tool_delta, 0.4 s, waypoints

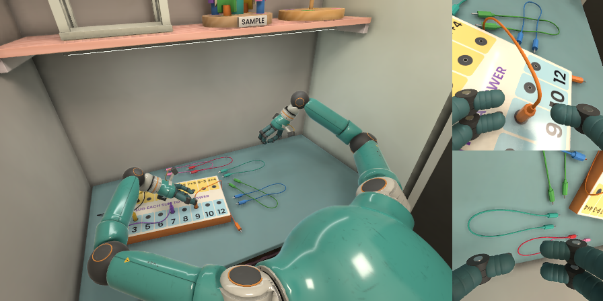R 155 544 914, -53 85 6, -70 -40 -58, 22, tips 0 -20 129, 12 19 131, -12 19 131. L -146 634 665, 78 60 18, 43 -30 -85, 40, tips 0 29 129, 12 -28 130, -12 -28 130. Base. Camera 716, -2 54 84, 100 4 0

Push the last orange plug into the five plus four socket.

R500500500500500500499t500501499i500500500m500500500 L523510423500500500499i500499500m500500500 B500500500
